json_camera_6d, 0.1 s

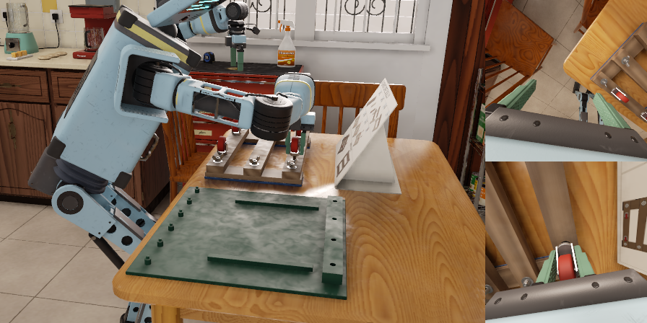R 164 -35 1618, -2 94 33, 98 8 -17, 32. L -23 -382 2051, -1 94 33, 24 33 -91, 110. Base. Camera 1338, 2 -94 -33
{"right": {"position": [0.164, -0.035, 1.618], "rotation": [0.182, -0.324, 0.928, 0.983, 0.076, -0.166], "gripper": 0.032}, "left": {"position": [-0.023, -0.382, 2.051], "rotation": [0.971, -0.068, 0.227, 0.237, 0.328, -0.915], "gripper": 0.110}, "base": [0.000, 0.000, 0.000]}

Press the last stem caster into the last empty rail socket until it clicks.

{"right": {"position": [0.164, -0.031, 1.619], "rotation": [0.182, -0.324, 0.928, 0.983, 0.076, -0.166], "gripper": 0.019}, "left": {"position": [-0.023, -0.382, 2.051], "rotation": [0.972, -0.068, 0.227, 0.237, 0.328, -0.915], "gripper": 0.110}, "base": [0.000, 0.000, 0.000]}
